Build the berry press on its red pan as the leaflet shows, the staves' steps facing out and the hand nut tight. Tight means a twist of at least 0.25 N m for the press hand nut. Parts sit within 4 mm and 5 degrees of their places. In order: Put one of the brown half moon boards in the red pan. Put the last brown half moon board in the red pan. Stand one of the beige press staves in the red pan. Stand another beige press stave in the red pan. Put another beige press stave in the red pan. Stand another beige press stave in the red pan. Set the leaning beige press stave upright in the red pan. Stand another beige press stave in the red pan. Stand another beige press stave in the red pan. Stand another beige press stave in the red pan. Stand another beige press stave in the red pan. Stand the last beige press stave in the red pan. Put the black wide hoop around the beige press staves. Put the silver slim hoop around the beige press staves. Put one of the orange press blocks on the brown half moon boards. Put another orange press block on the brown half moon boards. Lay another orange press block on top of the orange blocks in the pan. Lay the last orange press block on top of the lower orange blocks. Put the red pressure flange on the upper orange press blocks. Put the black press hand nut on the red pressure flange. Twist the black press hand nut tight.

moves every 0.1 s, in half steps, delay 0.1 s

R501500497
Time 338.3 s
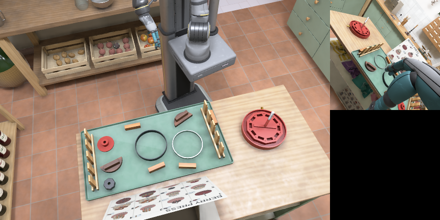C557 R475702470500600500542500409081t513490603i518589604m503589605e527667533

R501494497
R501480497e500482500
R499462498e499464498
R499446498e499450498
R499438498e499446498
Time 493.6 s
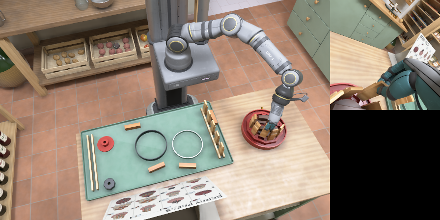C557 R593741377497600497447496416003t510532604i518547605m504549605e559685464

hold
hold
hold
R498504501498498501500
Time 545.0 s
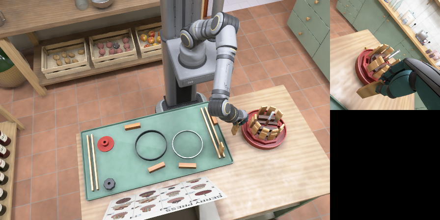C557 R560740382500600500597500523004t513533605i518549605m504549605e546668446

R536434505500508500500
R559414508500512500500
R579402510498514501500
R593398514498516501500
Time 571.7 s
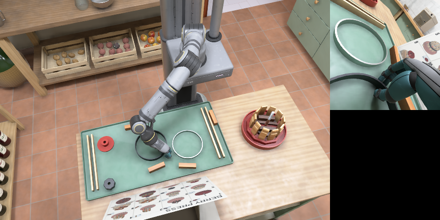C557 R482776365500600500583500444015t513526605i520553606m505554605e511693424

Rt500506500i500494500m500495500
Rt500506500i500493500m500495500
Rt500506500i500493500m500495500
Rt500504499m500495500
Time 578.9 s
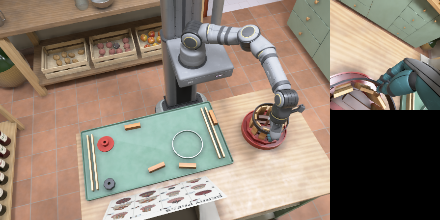C557 R596749372507593535478536409000t512534605i520544606m505546605e577694456

R498514507
R497520503
R498526501
R498534501
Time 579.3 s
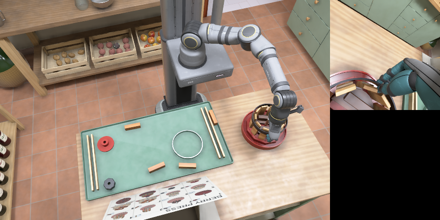C557 R596752373507593535478535409000t512534605i520544606m505546605e577695457

R498542501e507522502
R498550501
R498552501
R498552501
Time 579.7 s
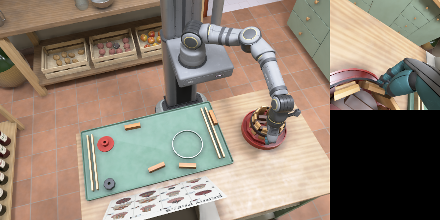C557 R596759373507593535478536409000t512534605i520544606m505546605e578698457

R497542499
R497532499
hold
hold
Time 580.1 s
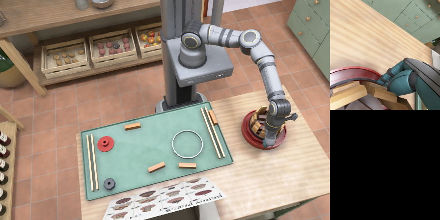C557 R596767373507593535478536409000t512534605i520544606m505546605e579701457

hold
R498502501t502513496i498492497m500496498
Rt501504499i499497499m500498499
Rt500499500i500501500m500501500
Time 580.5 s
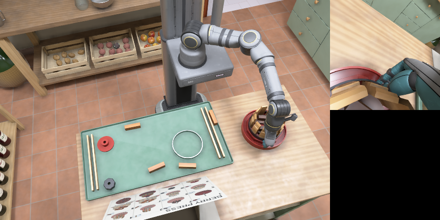C557 R596767373507594535478535409000t512533605i520543606m505546605e579701457

Ri500502500m500502500
Rt500499499i500503500m500503500
R498502501500500500500t500499499i500504500m500503500
Rt501495499i500509500m500505500
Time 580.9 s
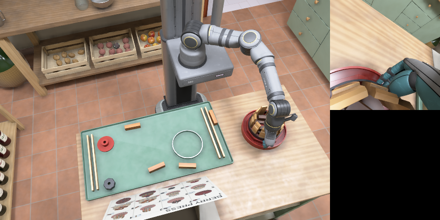C557 R597767373508593535478536409003t511531605i520545605m505548605e579701457

Rt501494499m500505500
Ri500509500m500505500
Rt501497500i501507501m501504501
R500500500i501507501m501504501
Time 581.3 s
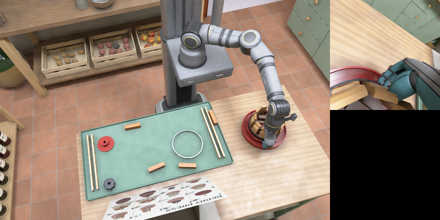C557 R596767373508593535478535409011t512527604i519550604m505552604e579701457

R500488500t501498500i501506502
R499474498i501505502
R496454491m500501501
R494436483t501499501i500497500m500497500
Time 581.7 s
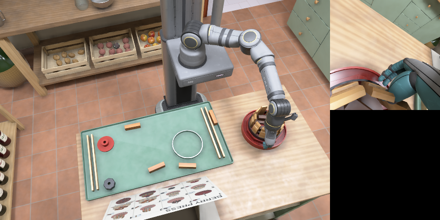C557 R596765373508593535478536409016t512526604i520555606m506555605e579700457

R494420479t501500501i500496500m500496500e484478480
R488410479500498500500t500502501e483474483
R464422484496490501500t500502500i500498500
R436444488492480501500
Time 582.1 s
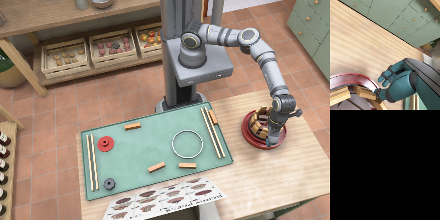C557 R595752370507594535478535409013t513526605i520552606m506551605e577697455

R406476489487472501500
R385500490485464501500
R372516489483460500500e486456514
R363524490481458501500
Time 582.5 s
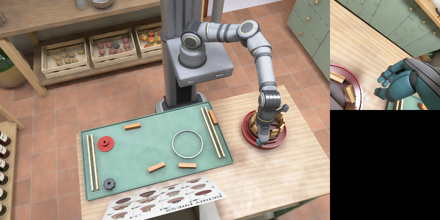C557 R580748368502596529494529404011t513528605i520551606m506551605e575689457

R361528489480456499500
R358530488480456499500e448446471
R358530488480456499500e437450458
R360530487481456496500e429460448
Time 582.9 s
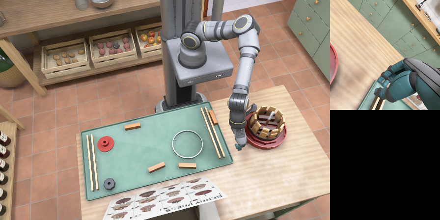C557 R558753366497598518518518403011t513528605i520551606m506551605e570681456

R363530488481456495500e421470438
R367532489483458494500e417486433
R372534489483460494500e418502431
R381534490485462493500e422516431
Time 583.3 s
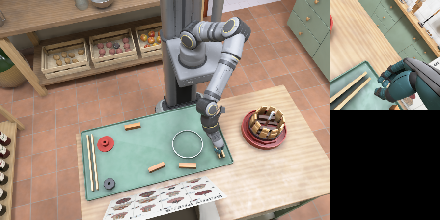C557 R536758363497600508541508409011t513528605i520551606m506551605e558675446

R402534490487468494500
R429532493492476495500
R458524497
R480514499497494499500
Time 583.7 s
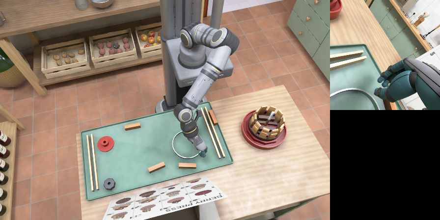C557 R521764362500600501556501417011t513528605i520551606m506551605e546679436

hold
hold
hold
R500514500t499498500i500502500m500502500
R499530498t499493500i500507500m500507500
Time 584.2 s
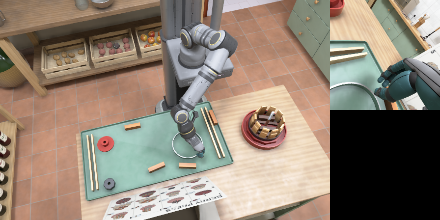C557 R519765362500600500557500418011t513528605i520551606m506551605e544680434

R499546498
R499552498
R500548500
R500540500
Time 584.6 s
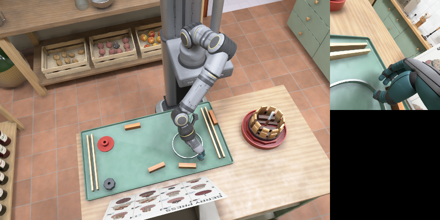C557 R519771361500600500557500418024t512521605i520557606m506558605e544683432

R500526500
hold
hold
hold
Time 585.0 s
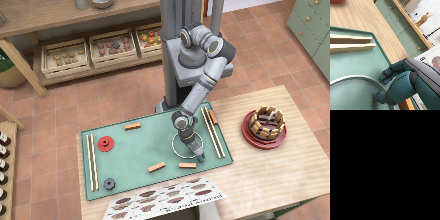C557 R519776361500600500557500418025t512521605i520558606m506558605e543685431

Rt500506500i500493500m500494500
hold
R498502501503500501500i500492499m500494500
R498500501506500504500t500505500i500491499m500494500
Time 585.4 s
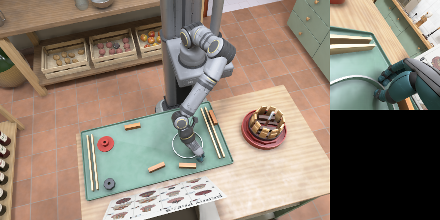C557 R519776361501600500557500418015t512525605i520554606m506553606e543685431

R500496500509500507500t500505500m500494500
R501492497512500510500t500505500i499494500m500494500
R501490497514500510500t500505500i499494500m500494500
R499490498514500510500t500505500m500495500
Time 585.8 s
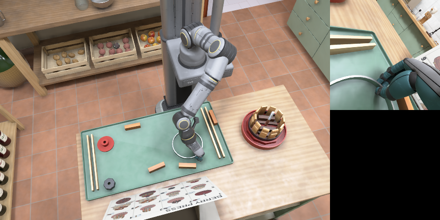C557 R519775361497600505557506418003t512531605i520545606m506546606e544686431

R499490498514500510500i500498499
R499490498512500510500t501506498i499496499m499497498
R501490497512500510500t501511496i499495498m499495497
R502490499514500510500t502515494i498493497m499494496
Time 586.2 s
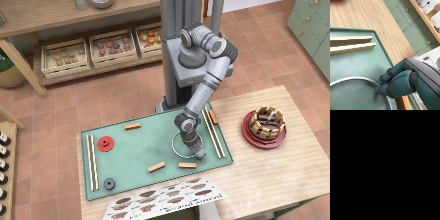C557 R519774361491599513556516419000t513532605i520543606m506544606e546687431

R501490497514500510500
R501490497514500510500t501516494i498492497m499493496
R501490497514500510500t501515494m499493497
R501490497512500510500
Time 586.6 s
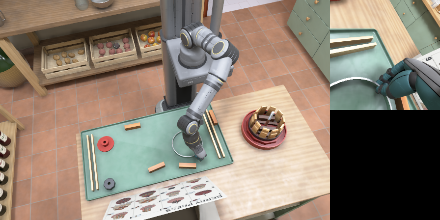C557 R519773361486597521555525421000t513532605i521543606m505543605e547688431

R500490500514500510500
R500490500514500510500
R499486498514500510500
R501482497514500510500e507518497
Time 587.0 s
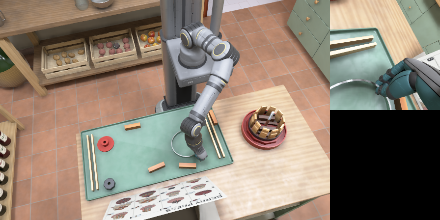C557 R519771361481594528554534423000t512531605i521541605m505543606e548690430

R499472498512500508500
R500460500
R500460500
hold
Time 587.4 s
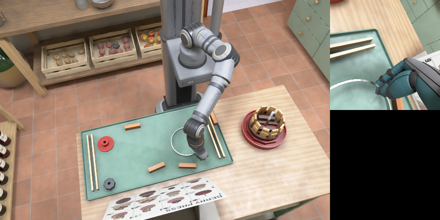C557 R519766361477591533552540425000t512531605i521541605m505543606e548692430

R500486500
hold
hold
hold
hold
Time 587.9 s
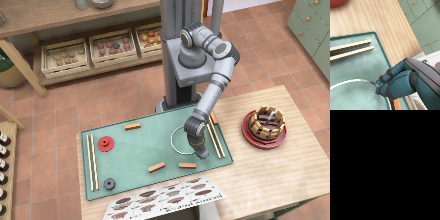C557 R519764361477591533552541425000t512531605i521541605m505543606e548690431

hold
hold
R498500501
hold
Rt503517494i498495498
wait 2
R511484500501504502500
R527470503503508501500
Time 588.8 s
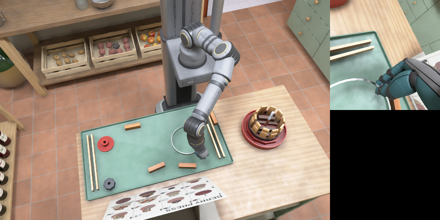C557 R519764361477591533552541425000t513531605i520542605m505543606e548690431

R554452507503516503500
R581442510503524503500
R601436513504530505500e556482545
R613434515504534505500e559490548
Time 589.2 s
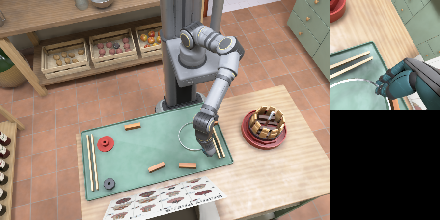C557 R529757362479591537544542421000t513531605i520542605m505543606e552687434

R619434514506536504500e554496546
R622434516506538504500e546498542
R623434515506540504500e538500537
R626436516506540504500t502518493e532504528
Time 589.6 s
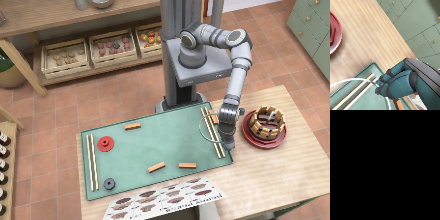C557 R548746365485589542526545415000t513531605i520542605m505543606e562686442

R626438516507540502500e523506521
R626440516507538502500e516510513
R623446515507538502500
R622456517507538502500
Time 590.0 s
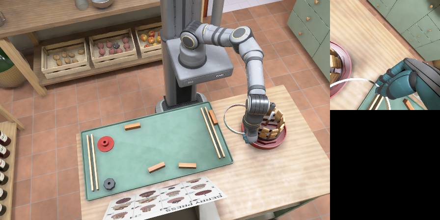C557 R570736368494588548506548413000t513531605i520542605m505543606e566687446

R620472516507538502500
R613494517507536502500
R590528512506530500500
R563558508506522498500
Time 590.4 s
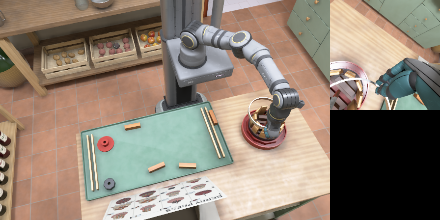C557 R590732370502586551487551415000t513531605i520542605m505543606e566690443

R534568504
R514562503502506499500
R503540501
R498520501
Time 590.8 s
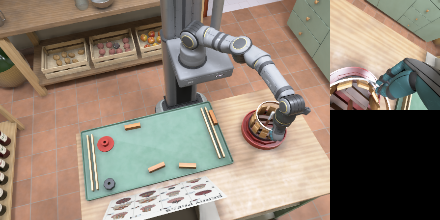C557 R596742371506585552481552417000t513531605i520542605m505543606e567696442

hold
hold
hold
hold
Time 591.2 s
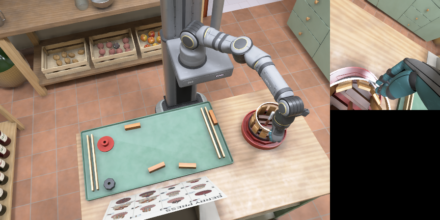C557 R596744371506585552481552417000t513531605i520542605m505543606e567696442

R497498499503498497500
R497498499504496494500
R497500499503496492500
R496500500503494492500
R496502501503496492500
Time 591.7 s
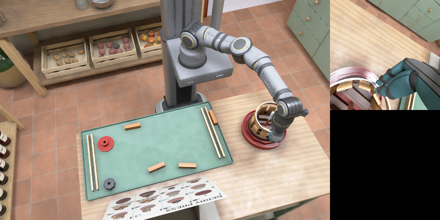C557 R596744371508584553484554417000t513531605i520542605m505543606e567696442

R496506501504496494500t501518493m500494497
R498512501
R497518499503498497500e503516501
R498520501e507514506
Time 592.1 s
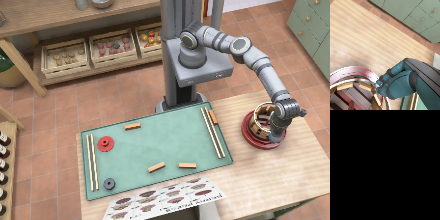C557 R596746371509583555487556418000t512531605i520542605m506544606e567696442

R498518505
R499512509498500501500
R499508509496500501500
R498506507492500501500
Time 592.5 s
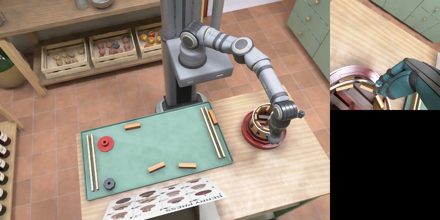C557 R596749372509583555488556418000t512531605i520542605m506544606e568698443

R498504505490500502500
R500504504488500502500
R500504504488500502500
R500508504490500502500
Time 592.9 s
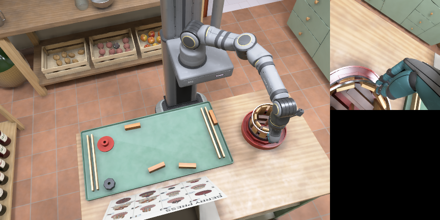C557 R596750373509586550487551415000t512532605i520542605m506544606e572697447

R499510503
R498510501
hold
hold
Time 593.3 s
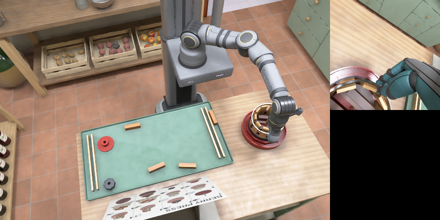C557 R596752373508588547487547413000t512532605i520542605m506544606e574696451

hold
R498490501
R498480501
R498470501t503517493m499492496
R496468501
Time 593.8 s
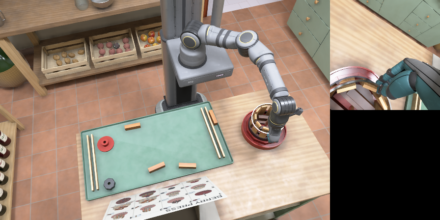C557 R597751373508588547487547413000t512532605i520542605m506544606e574696451

R496468500
R497470499
R497478499
hold
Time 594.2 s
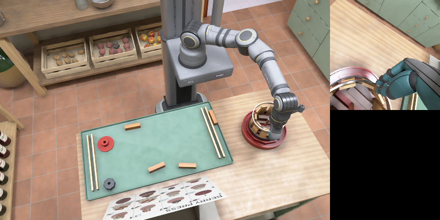C557 R596746373508588546487547413000t512532605i520542605m507544606e573694451

hold
hold
hold
R497498499501502502500
R499498498500504504500
